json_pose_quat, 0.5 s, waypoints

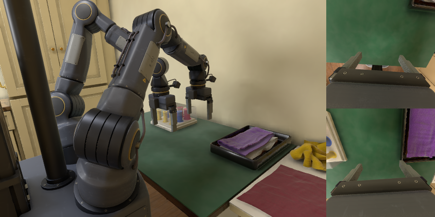R 559 3 139, 2 1 -100, 0 -100 -1, 110. L 360 2 142, 1 -2 -100, 0 -100 2, 110. Base. Camera -79 -593 412, 57 78 -27, 79 -61 -7
{"right": {"position": [0.559, 0.003, 0.139], "rotation": [0.003, -1.000, -0.002, -0.011], "gripper": 0.110}, "left": {"position": [0.360, 0.002, 0.142], "rotation": [0.011, 1.000, 0.002, 0.007], "gripper": 0.110}, "base": [0.000, 0.000, 0.000]}

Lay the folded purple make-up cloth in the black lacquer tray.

{"right": {"position": [0.548, 0.009, 0.139], "rotation": [-0.002, -1.000, -0.002, 0.002]}, "left": {"position": [0.348, 0.006, 0.142], "rotation": [0.006, 1.000, 0.002, 0.004]}}
